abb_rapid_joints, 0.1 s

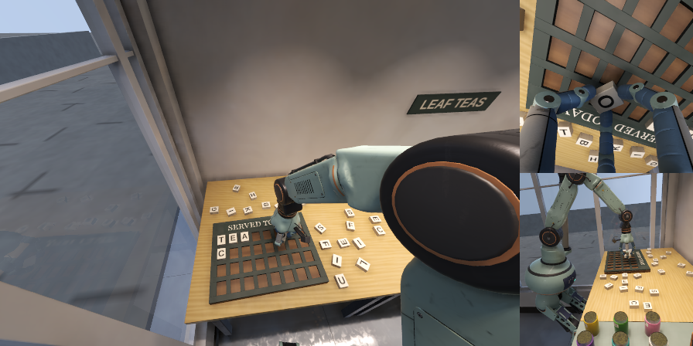R joints -23 18 112 -7 39 -73, 394 175 77, 2 1 -100, -19 98 0, 32, tips 0 -24 146, 21 12 146, -21 12 146. Torso joints 173. Base. Camera 62 220 671, 74 9 -66, 12 -99 0
MoveAbsJ [-23.1,18.4,111.7,-6.8,39.0,-73.1], vmax, fine, tool0;
g_MoveTo 31.9;
Set_thumb [0.0,-23.7,146.2];
Set_index [20.7,12.3,145.7];
Set_middle [-21.0,11.9,146.3];
Set_torso [173.4];
Set_base [0.0,0.0,0.0];

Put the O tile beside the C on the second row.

MoveAbsJ [-29.9,19.4,111.4,-7.4,38.2,-76.9], vmax, fine, tool0;
g_MoveTo 17.0;
Set_thumb [0.0,-15.9,143.0];
Set_index [11.0,6.7,141.5];
Set_middle [-10.1,5.6,141.2];
Set_base [-0.2,0.0,0.0];
